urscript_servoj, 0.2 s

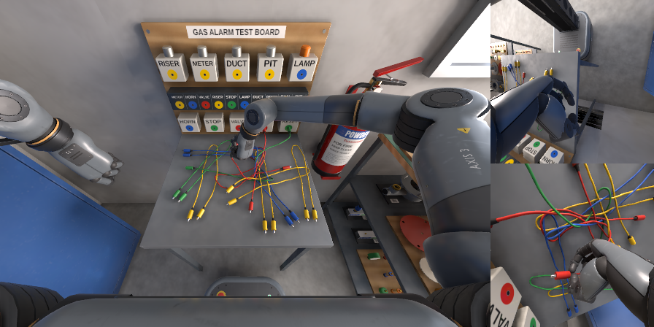R joints 88 44 -94 82 -70 49 11, 598 45 823, 57 62 -54, -56 -18 -81, 0, tips 15 39 107, 24 53 109, 6 43 70, -13 41 62. L joints 89 126 -90 125 -69 70 57, 407 371 944, 62 31 -73, 44 63 64, 6, tips 17 -30 107, 25 -62 109, 6 -44 75, -13 -40 67. Torso joints 529. Base. Head 0 50. Camera 127 0 1280, 65 0 -76, 0 -100 0
servoj([1.5406, 0.7754, -1.6456, 1.4292, -1.2192, 0.8540, 0.1984]) # right
rq_move(255) # right
set_thumb([0.015, 0.039, 0.107]) # right
set_index([0.024, 0.053, 0.109]) # right
set_middle([0.006, 0.043, 0.070]) # right
set_ring([-0.013, 0.041, 0.062]) # right
servoj([1.5584, 2.2024, -1.5730, 2.1851, -1.2116, 1.2173, 1.0003]) # left
rq_move(238) # left
set_thumb([0.017, -0.030, 0.107]) # left
set_index([0.025, -0.062, 0.109]) # left
set_middle([0.006, -0.044, 0.075]) # left
set_ring([-0.013, -0.040, 0.067]) # left
set_torso([0.529])
set_base([0.000, 0.000, 0.0000])
set_head([-0.0013, 0.8685])

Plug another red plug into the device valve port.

servoj([1.5156, 0.6988, -1.6336, 1.2584, -1.1656, 0.8804, 0.0558]) # right
set_thumb([0.018, 0.043, 0.105]) # right
set_index([0.024, 0.048, 0.107]) # right
servoj([1.5554, 2.2026, -1.5774, 2.1865, -1.2141, 1.2108, 0.9990]) # left
set_thumb([0.018, -0.029, 0.107]) # left
set_middle([0.006, -0.044, 0.074]) # left
set_ring([-0.013, -0.040, 0.066]) # left
set_torso([0.532])
set_base([0.000, 0.000, 0.0002])
